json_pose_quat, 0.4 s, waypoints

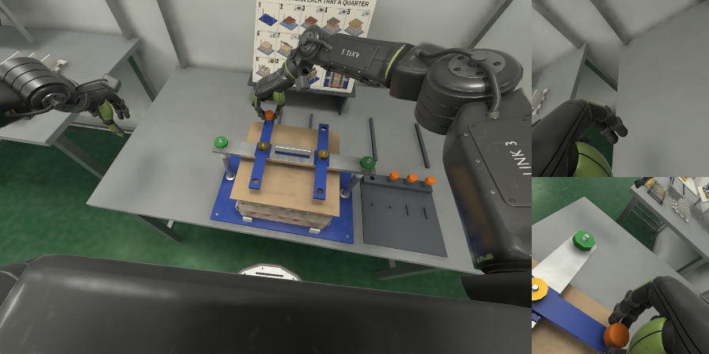R 573 50 965, -2 -2 -100, 7 100 -2, 21, tips 15 27 125, 24 63 126, 6 64 126, -10 42 60, -21 40 54. L 464 445 995, 1 1 -100, -94 -33 -1, 51, tips 15 -14 124, 24 -80 125, 6 -80 125, -10 -40 66, -21 -39 60. Base. Camera 91 10 1413, 50 5 -86, 10 -99 0
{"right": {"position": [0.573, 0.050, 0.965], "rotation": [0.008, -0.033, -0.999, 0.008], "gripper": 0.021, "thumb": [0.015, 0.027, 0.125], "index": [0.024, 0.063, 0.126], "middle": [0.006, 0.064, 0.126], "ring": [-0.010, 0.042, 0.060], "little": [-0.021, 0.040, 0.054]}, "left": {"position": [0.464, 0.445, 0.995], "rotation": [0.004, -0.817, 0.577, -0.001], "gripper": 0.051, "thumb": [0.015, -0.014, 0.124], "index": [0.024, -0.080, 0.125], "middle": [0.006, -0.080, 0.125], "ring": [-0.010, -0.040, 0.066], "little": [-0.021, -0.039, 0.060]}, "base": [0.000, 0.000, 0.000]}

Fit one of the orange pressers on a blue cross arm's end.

{"right": {"position": [0.574, 0.050, 0.949], "rotation": [0.007, -0.033, -0.999, 0.007], "gripper": 0.006, "thumb": [0.016, 0.034, 0.123], "index": [0.023, 0.060, 0.124], "middle": [0.006, 0.060, 0.125], "little": [-0.021, 0.041, 0.054]}, "left": {"little": [-0.021, -0.039, 0.059]}}
